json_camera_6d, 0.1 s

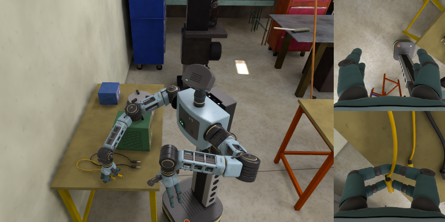R -347 415 1432, -1 78 62, 61 -49 62, 0, tips 19 -3 110, 19 7 111, -19 11 107, -19 -13 108. L 5 339 989, -1 78 63, -51 -55 67, 112, tips 19 66 131, 19 -66 131, -19 -66 131, -19 66 131. Base. Camera 1268, 1 -78 -63
{"right": {"position": [-0.347, 0.415, 1.432], "rotation": [-0.789, -0.389, 0.475, 0.614, -0.489, 0.619], "gripper": 0.000, "thumb": [0.019, -0.003, 0.110], "index": [0.019, 0.007, 0.111], "middle": [-0.019, 0.011, 0.107], "ring": [-0.019, -0.013, 0.108]}, "left": {"position": [0.005, 0.339, 0.989], "rotation": [-0.862, 0.315, -0.397, -0.507, -0.546, 0.667], "gripper": 0.112, "thumb": [0.019, 0.066, 0.131], "index": [0.019, -0.066, 0.131], "middle": [-0.019, -0.066, 0.131], "ring": [-0.019, 0.066, 0.131]}, "base": [0.000, 0.000, 0.000]}

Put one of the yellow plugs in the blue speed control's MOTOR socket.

{"right": {"position": [-0.347, 0.413, 1.430], "rotation": [-0.789, -0.387, 0.477, 0.614, -0.492, 0.617], "gripper": 0.000, "thumb": [0.019, 0.010, 0.097], "index": [0.019, -0.013, 0.091], "middle": [-0.019, -0.004, 0.095], "ring": [-0.019, 0.004, 0.095]}, "left": {"position": [0.004, 0.340, 0.989], "rotation": [-0.862, 0.315, -0.396, -0.507, -0.546, 0.668], "gripper": 0.112, "thumb": [0.019, 0.066, 0.131], "index": [0.019, -0.066, 0.131], "middle": [-0.019, -0.066, 0.131], "ring": [-0.019, 0.066, 0.131]}, "base": [0.000, 0.000, 0.000]}
